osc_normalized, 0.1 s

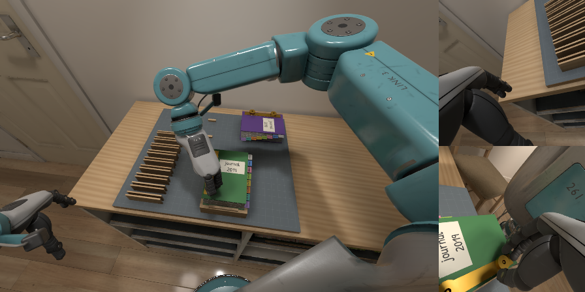R 380 -88 125, 0 0 -100, -100 -1 0, 22, tips 13 28 124, 24 65 126, 6 65 125. L 412 237 102, -8 0 -100, -100 0 8, 96, tips 15 12 123, 21 -106 124, 4 -106 125. Base. Head -23 50. Camera 177 -30 507, 59 -25 -77, -39 -92 0

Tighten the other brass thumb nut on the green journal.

[-0.005, 0.004, -0.013, 0.002, 0.004, 0.322, 0.51, 0.000, 0.000, 0.000, 0.000, -0.006, -0.006, 0.000, 0.000, 0.000, 0.000, 0.000, 0.000, 0.000, 0.000, 0.000, -1.00, 0.000, 0.000, 0.000, 0.000, 0.000, 0.000, 0.000, 0.000, 0.000, 0.000, 0.000, 0.000, 0.000, 0.000]
